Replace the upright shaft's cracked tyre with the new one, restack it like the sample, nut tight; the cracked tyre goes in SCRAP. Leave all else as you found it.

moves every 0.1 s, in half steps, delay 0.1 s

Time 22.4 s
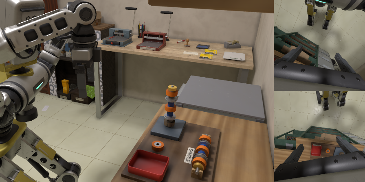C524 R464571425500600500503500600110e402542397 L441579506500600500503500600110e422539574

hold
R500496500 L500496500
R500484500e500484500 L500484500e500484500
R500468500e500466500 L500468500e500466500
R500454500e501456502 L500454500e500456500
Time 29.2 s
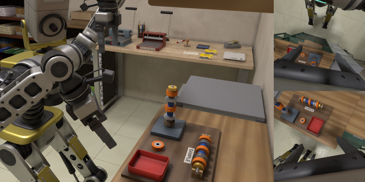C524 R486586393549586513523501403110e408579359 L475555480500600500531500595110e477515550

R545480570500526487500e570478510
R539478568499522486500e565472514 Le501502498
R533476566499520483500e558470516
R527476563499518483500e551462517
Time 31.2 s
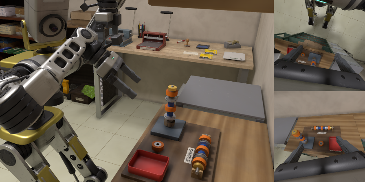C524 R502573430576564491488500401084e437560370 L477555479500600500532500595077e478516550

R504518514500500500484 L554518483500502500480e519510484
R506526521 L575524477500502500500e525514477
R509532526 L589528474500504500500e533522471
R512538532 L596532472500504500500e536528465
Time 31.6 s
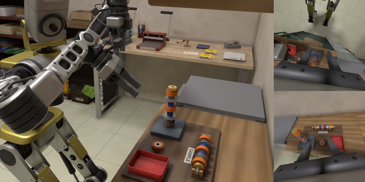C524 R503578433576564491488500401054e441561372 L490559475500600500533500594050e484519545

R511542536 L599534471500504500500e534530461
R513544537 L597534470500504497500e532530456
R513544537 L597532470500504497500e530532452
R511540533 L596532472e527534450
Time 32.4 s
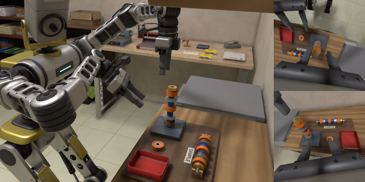C524 R508594447576564491488500401054e454567381 L530573464499600500538500592050e495534524

R503508505 L526508491
L511504496
L504500498
R499500502
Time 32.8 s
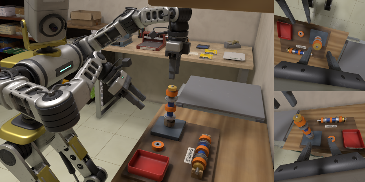C524 R508595448576564491488500401054e454567382 L535575462499600500539500592050e496536520

hold
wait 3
R506508505 L498502499500504500492
R516520512 L498506499500508500500
R530538523 L498514496500516500500
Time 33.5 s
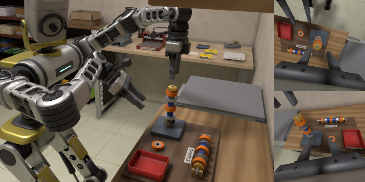C524 R509597449576564491488500401054e456568383 L535575462500600500541500591042e496536521

R542556534499498502500 L498520493500522500500
R551566539 L497526492500524500500
R553568540 L495530493500524500500
R548570536 L497532495500518500500
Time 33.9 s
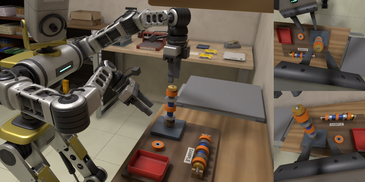C524 R519609456576565491489500401054e462576392 L534580461500600500555500583042e498538521

R540568527e518534531 L500532497500508500500
R528552514e510522519 L500528500500502500500
R515534505 L499520502
R506524500 L500510500
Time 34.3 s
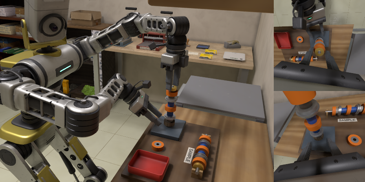C524 R526622461576565491489500401054e465581396 L534586460500600500560500580042e499540523

R501518498
R500516500 L500500500
R498520499500500500500
hold
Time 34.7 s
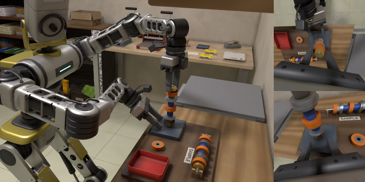C524 R527624461577563491489500401054e465583397 L534587460500600500560500580042e499540523

hold
hold
hold
L501502498500500500460
L501502498500500500460
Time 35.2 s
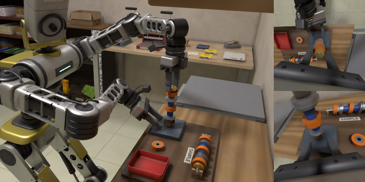C524 R527624461578562491489500401054e465583396 L534587460500600500560500580042e499540523

L503500500500500500466
L501500498
hold
L501500498500494500500
L501500498500482500500
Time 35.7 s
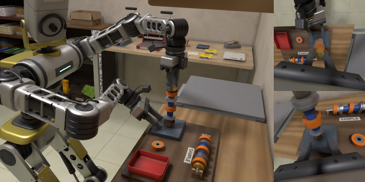C524 R527624461578562491489500401054e465583396 L534587460500600500560500580030e499540523

L501500498500446500500e493488496
L501500498500408500500
L501500498500392500500
L503500500500388500500
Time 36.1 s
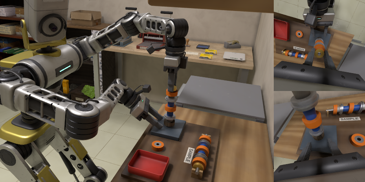C524 R527624461578562491489500401054e465583396 L534587460500600500515500599030e498538522

L503500500500388500500e487482497
L502500501498388499500
L502500501498388499500
L502498501500388500500
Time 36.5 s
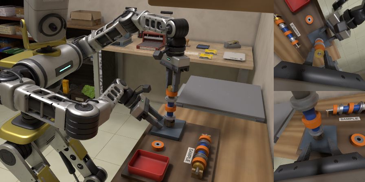C524 R527624461578562491489500401054e465583396 L534587460500600500437500577030e496535521

L502498501500388500500e487484491
L500498503500388500500
L500498503500390500500e494494498
L499498502500390500500e502502501
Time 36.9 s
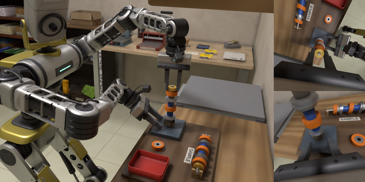C524 R527624461578562491489500401054e465583396 L534587460500600500400500504029e494533520

L499498502500388500500
L499498502500388500500e500498500
L499498502500388500500
L499498502499388502500e503502503
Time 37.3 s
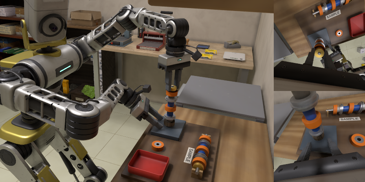C524 R527624461578562491489500401054e465583396 L534587460500600500430500429029e493533520

L499498502499390502500
L499498502500390500500e502502504
L497498500500388500500
L497498500499388502500e500500503
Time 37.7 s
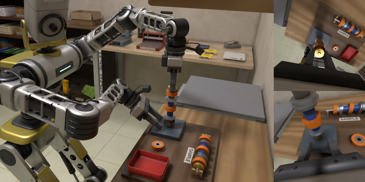C524 R527624461578562491489500401054e465583396 L534586460500600500506500400029e494533520

L497498500499390502500
L497498500500390500500e502500504
L498498499498388499500
L498498499498388499500e500498503
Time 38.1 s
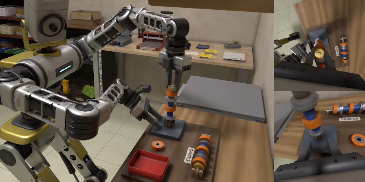C524 R527624461578562491489500401054e465583396 L534586460500600501578500437029e494533520

L498498499500388500500
L498498499500396500500
L498498499498436499500
L500498500498478499500
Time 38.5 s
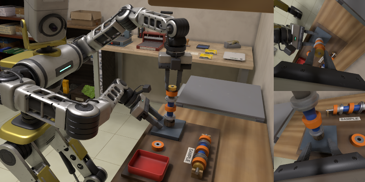C524 R527624461578562491489500401054e465583396 L534586460500600500600500510029e493532519

hold
L500498500500500500500
hold
hold
L498498499500508500513
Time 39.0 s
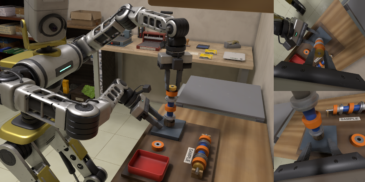C524 R527624461578562491489500401054e465583396 L534586460500600500599500514029e492532519

L498498499500520500500
L502500501500556500500
L504502501500592500500
L503502500500608500500
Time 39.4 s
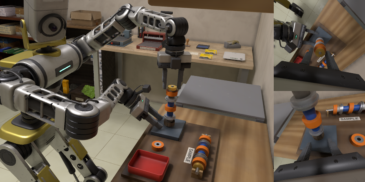C524 R527624461578562491489500401054e465583396 L534586460500600500599500485042e494533520

L501502498502612501500
L501502498502612501500
L503502500500610500500
L503502500500612500500
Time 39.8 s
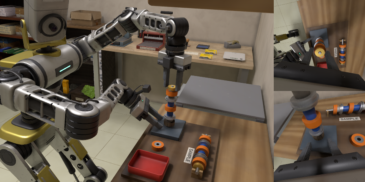C524 R527624461578562491489500401054e465583396 L534586460500600500555500417042e497536522

L501502498500612500500
L501502498500610500500
L502502501500610500500
L502502501500612500500e507508501
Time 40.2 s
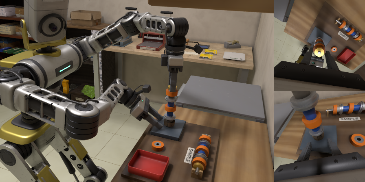C524 R527624461578562491489500401054e465583396 L534586460500600500475500403042e499540523

L501502498500612500500
L501500498500612500500
L503502500502612501500
L503502500500610500500
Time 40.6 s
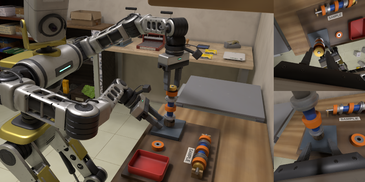C524 R527624461578562491489500401054e465583396 L534586460500600500411500454042e500542523

L501502498500610500500
L503502500500612500500
L503500500500612500500e503504500
L503502500500612500500
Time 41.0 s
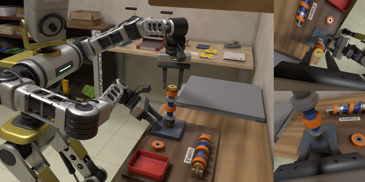C524 R527624461578562491489500401054e465583396 L534586460500600500406500535042e501544523

L501502498500612500500
L501502498502610501500
L503500500500610500500
L501502498500612500500
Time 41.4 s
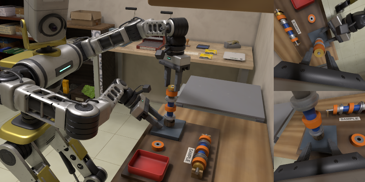C524 R527624461578562491489500401054e465583396 L534586460500600500463500593042e502547523

L502502501500612500500
L501502498500612500500
L503502500500604500500
L503502500501564498500
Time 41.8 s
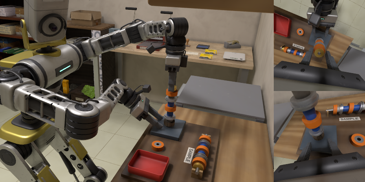C524 R527624461578562491489500401054e465583396 L534586460500600499544501590042e503549523

L501500498501522498500
L501500498502504501500
hold
hold
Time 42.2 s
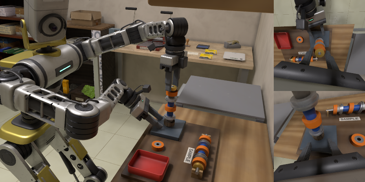C524 R527624461578562491489500401054e465583396 L534586460500600500561500580042e503549523

hold
hold
L503504500
hold
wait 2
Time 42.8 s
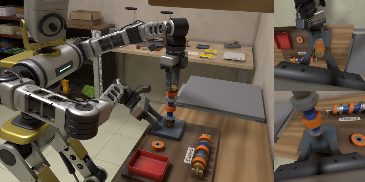C524 R527624461578562491489500401054e465583396 L534586460500600500560500580042e503549523

L501502498500494500460
L503502500500480500460
L501500498500444500471e493488505
L501500498498410499500
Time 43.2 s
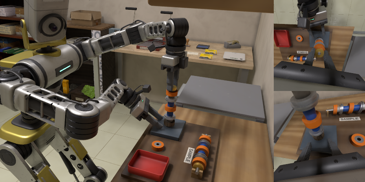C524 R527624461578562491489500401054e465583396 L534586460500600500543500590029e503548523

L501500498498394499500
L501500498499388502500
L503500500499388502500
L502500501498388499500
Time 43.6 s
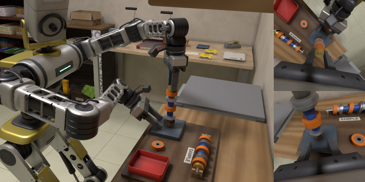C524 R527624461578562491489500401054e465583396 L534586460500600500464500593029e502546523

L502500501498388499500
L502500501500388500500
L502500501500388500500e493486502
L502500501500388500500
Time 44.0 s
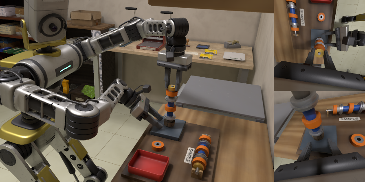C524 R527624461578562491489500401054e465583396 L534586460500600500406500535029e501544523

L502500501500388500500
L500500503500388500500
L499500502500390500500
L499500502500390500500
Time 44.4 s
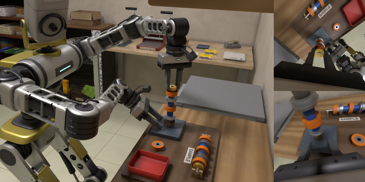C524 R527624461578562491489500401054e465583396 L534586460500600500411500454029e500542523

L499500502500388500500e490482499
L499500502500388500500
L499500502500388500500
L499500502500390500500
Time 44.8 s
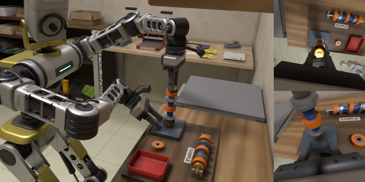C524 R527624461578562491489500401054e465583396 L534586460500600500475500403029e498539522

L499500502500390500500
L497500500500388500500
L498500499500388500500
L498500499500388500500e485482495
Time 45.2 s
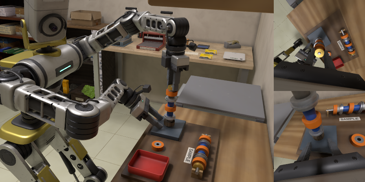C524 R527624461578562491489500401054e465583397 L534586460500600500555500416029e497537521

L498500499500388500500
L498500499500390500500
L498500499498390499500
L498500499498396499500
